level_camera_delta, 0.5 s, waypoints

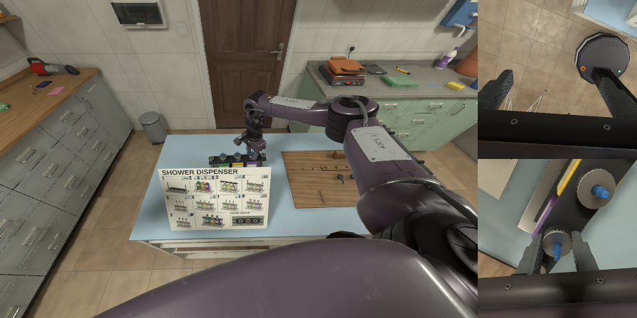R 65 603 496, 0 100 0, -66 0 75, 34. L -541 294 38, 0 100 0, 95 0 30, 110. Base. Head -17 52. Camera 751, 0 79 61, 100 0 0

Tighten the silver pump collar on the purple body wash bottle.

R499499500501538500466 L500500500 B500500500 E501500
